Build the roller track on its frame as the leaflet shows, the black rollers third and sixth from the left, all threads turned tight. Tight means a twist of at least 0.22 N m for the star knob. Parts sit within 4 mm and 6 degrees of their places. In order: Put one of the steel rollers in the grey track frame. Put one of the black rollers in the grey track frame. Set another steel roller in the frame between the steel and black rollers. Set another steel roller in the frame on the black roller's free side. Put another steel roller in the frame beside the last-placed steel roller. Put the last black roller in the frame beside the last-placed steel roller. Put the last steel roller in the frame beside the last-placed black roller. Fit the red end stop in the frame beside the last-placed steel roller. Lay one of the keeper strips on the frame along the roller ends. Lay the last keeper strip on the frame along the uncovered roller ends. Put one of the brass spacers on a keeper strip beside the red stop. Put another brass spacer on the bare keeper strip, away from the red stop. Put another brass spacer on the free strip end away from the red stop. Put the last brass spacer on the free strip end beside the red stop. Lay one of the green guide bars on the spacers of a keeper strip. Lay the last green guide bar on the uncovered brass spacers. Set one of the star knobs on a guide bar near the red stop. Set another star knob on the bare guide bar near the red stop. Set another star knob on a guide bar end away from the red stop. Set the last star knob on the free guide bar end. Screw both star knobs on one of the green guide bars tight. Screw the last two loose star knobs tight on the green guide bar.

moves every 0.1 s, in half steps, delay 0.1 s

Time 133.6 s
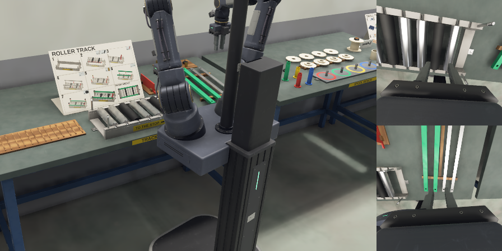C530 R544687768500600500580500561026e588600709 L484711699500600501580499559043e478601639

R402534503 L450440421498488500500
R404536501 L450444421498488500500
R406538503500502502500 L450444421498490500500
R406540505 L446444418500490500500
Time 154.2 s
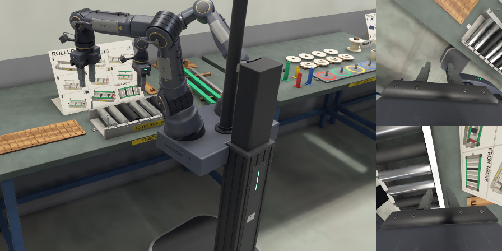C530 R460718722500600500460500592034e532622727 L418668608501600500547500589043e488603573

R564468554500534500500
R566476554500534500500
R568484556500534498500
R568490556500534500500
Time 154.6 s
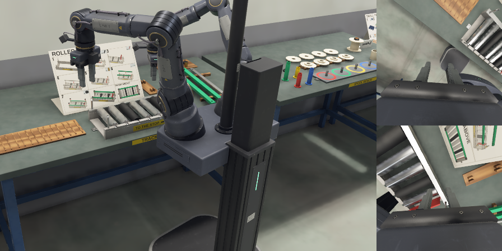C530 R474712735499600500486500599034e545616729 L418668608501600500547499589043e488603573

R570494556500536500500
R572500556500536500500
R574506556500534500500
R574510556500534500500
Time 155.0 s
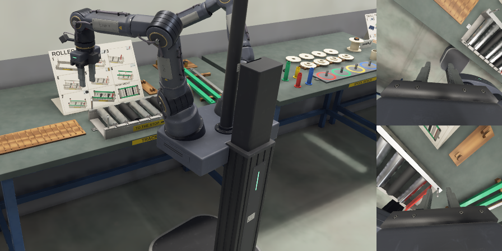C530 R489712747499600500513500599034e556612729 L418668608501600500547500589043e488603573

R574514558500536500500
R574518556500534498500
R574520556500534500500
R574524558500534500500
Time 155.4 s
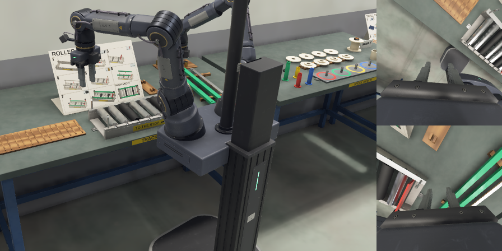C530 R505715760500600500539500592034e564612731 L418668608501600500547500589043e488603573

R574528558500534500500
R572532558500534500500
R572534560500534500500e521518525
R574538562500536500500e521522529
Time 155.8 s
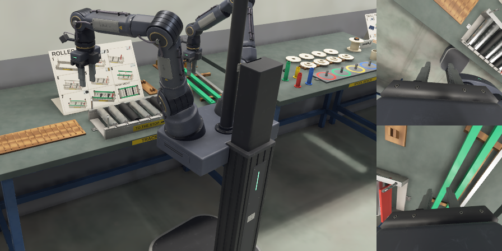C530 R521722773500600500562500579034e569615735 L418668608500600500547500589043e488603573

R572542560502536500500e517526529
R572542560502534500500
R570540560500534500500
R564538554500532500500
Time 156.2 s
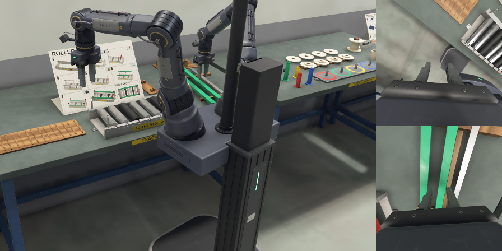C530 R537731787500600500580500559034e572621741 L418668608500600500547500589043e488603573

R549530539500524500500
R529516525502514500500
R514506508
hold
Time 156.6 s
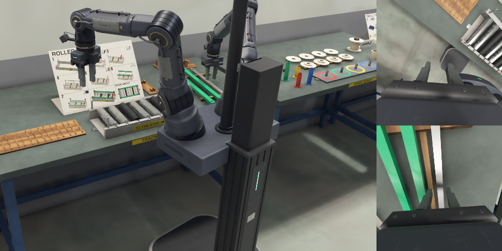C530 R546737795500600500589500546034e574625745 L419668609500600500547500589043e488603573

R500498498
hold
R502502496
R504510492
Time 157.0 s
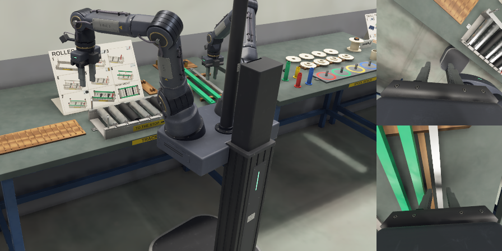C530 R546737795500600500589500546034e574625745 L418668609500600500547500589043e488603573

R504516488
R504518486
R504518488
R502520494
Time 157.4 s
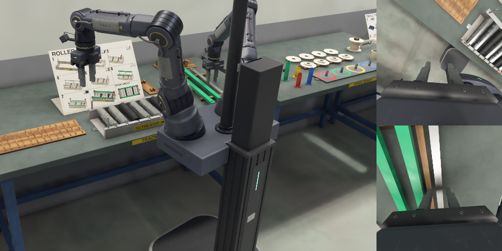C530 R547741793500600500589500546034e574625745 L418668609500600500547500589043e488603573

R500516496
hold
hold
R502498500500500500475
hold
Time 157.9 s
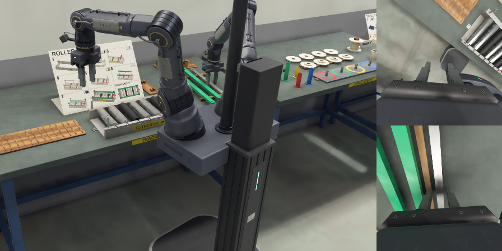C530 R547744792500600500589500546034e573627746 L418668609500600500547500589043e488603573

hold
hold
hold
hold
